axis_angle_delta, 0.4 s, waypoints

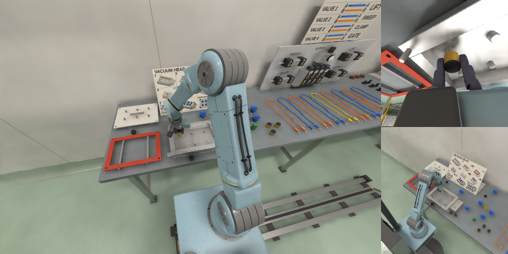R 492 147 54, -1 1 -100, -22 -97 0, 27. Base. Camera 17 168 625, 65 -14 -75, -21 -98 0

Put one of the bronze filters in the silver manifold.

position: 0.0 0.0 -1.2; rotation: -0.48 -0.82 -0.32 0.1; gripper: 1.7
